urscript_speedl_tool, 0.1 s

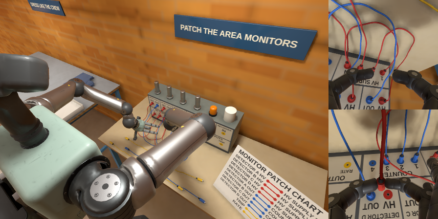R 39 894 760, 29 83 48, -83 -3 56, 8, tips 0 -17 130, 23 77 145, 0 9 131, -23 76 145. L -226 925 833, 17 83 53, -96 1 29, 27, tips 0 23 129, 23 -101 130, 0 -22 130, -23 -103 129. Base. Camera 1071, -6 68 73, 100 9 0

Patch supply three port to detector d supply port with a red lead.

speedl(in_tool([-0.059, 0.036, 0.062, 0.01, 0.03, -0.04]), a=5) # right
rq_move(254) # right
set_thumb([0.000, 0.000, 0.000]) # right
set_index([0.000, 0.000, 0.000]) # right
set_middle([0.000, 0.000, 0.000]) # right
set_ring([0.000, 0.000, 0.000]) # right
speedl(in_tool([0.085, 0.113, -0.076, -0.49, -0.03, -0.84]), a=5) # left
rq_move(200) # left
set_thumb([0.000, 0.000, 0.000]) # left
set_index([0.000, 0.000, 0.000]) # left
set_middle([0.000, 0.000, 0.000]) # left
set_ring([0.000, 0.000, 0.000]) # left
set_base([0.000, 0.000, 0.00])
